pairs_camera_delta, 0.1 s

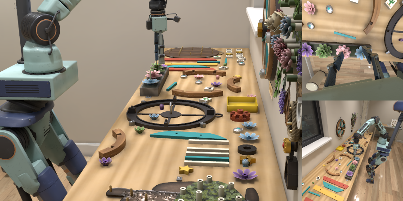R 37 -188 2077, 4 96 29, 17 28 -94, 72. Base. Camera 1368, -3 -96 -29

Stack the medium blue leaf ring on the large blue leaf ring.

position x=+20 y=+16 z=-48 rotation rx=-0.1 ry=+2.6 rz=+0.1 | base forward=+0 left=+0 turn_left=+0.0
